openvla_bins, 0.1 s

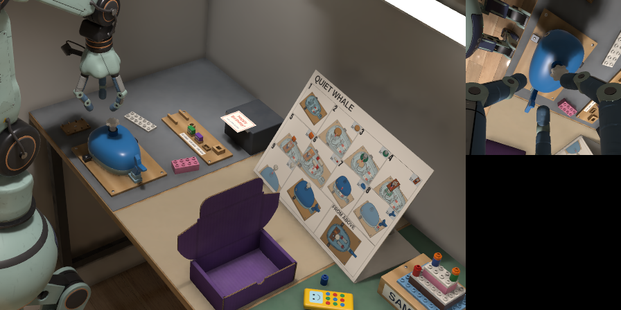R -309 -126 1769, -7 78 62, 82 -31 48, 46, tips 0 -31 147, 27 15 146, -27 15 146. Base. Camera 1204, 6 -78 -62

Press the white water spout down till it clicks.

done
